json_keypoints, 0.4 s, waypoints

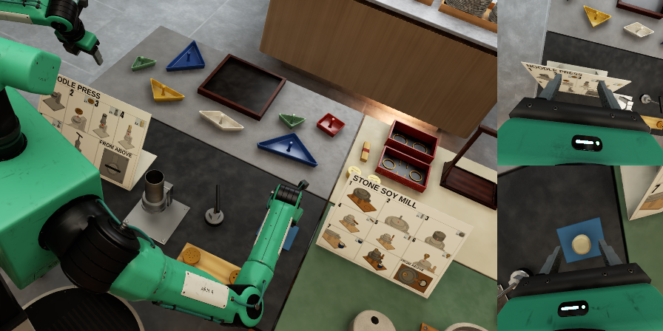R 708 -315 100, 32 6 -95, 21 -98 1, 72. L 485 401 426, 36 15 -92, 34 -94 -1, 72. Base. Camera -114 -615 1337, 56 33 -76, 66 -73 17
{"right": {"points": [669.0, -322.6, 213.9, 698.0, -270.5, 100.0, 717.1, -360.5, 100.9]}, "left": {"points": [441.4, 383.9, 536.0, 500.6, 358.3, 425.0, 469.6, 444.4, 426.3]}, "base": [0.0, 0.0, 0.000]}

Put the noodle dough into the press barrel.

{"right": {"points": [668.7, -324.3, 189.8, 697.8, -272.2, 76.0, 716.8, -362.2, 76.8]}, "left": {"points": [441.6, 383.8, 536.0, 500.8, 358.2, 424.9, 469.8, 444.4, 426.3]}, "base": [0.0, -0.1, 0.000]}
